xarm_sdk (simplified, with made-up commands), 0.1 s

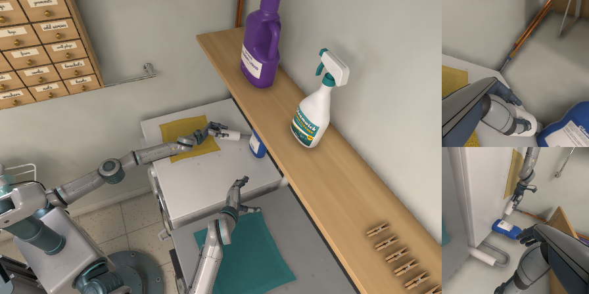R 617 -381 194, 84 -40 -37, 43 90 -1, 93, tips 15 -10 122, 22 104 119, 4 105 123, -13 106 119, -28 102 98. L 875 -43 72, 66 -73 -20, -74 -67 1, 34, tips 20 -18 127, 23 -63 123, 4 -70 125, -15 -67 123, -29 -50 106. Camera 200 -546 1056, 47 37 -80, 66 -75 5
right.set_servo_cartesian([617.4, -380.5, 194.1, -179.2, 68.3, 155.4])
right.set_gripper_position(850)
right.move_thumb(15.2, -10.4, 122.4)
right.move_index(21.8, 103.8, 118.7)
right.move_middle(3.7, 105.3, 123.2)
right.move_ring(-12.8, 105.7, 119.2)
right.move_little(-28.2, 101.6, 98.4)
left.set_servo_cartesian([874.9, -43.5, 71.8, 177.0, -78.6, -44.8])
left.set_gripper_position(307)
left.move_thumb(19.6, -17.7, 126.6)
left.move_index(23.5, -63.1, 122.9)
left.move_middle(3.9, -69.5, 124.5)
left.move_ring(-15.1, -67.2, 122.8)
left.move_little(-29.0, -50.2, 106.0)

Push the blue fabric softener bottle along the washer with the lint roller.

right.set_servo_cartesian([617.2, -380.5, 194.2, -179.2, 68.3, 155.4])
right.move_thumb(15.0, -10.2, 122.1)
right.move_index(21.7, 103.8, 118.5)
right.move_middle(3.7, 105.5, 123.2)
right.move_ring(-12.8, 105.8, 119.1)
right.move_little(-28.0, 101.8, 98.5)
left.set_servo_cartesian([872.6, -49.2, 71.8, 176.8, -78.6, -45.0])
left.set_gripper_position(170)
left.move_thumb(9.9, -37.3, 123.4)
left.move_index(23.8, -63.5, 122.7)
left.move_middle(4.3, -60.6, 121.9)
left.move_ring(-13.7, -61.0, 121.6)
left.move_little(-21.5, -43.9, 103.3)
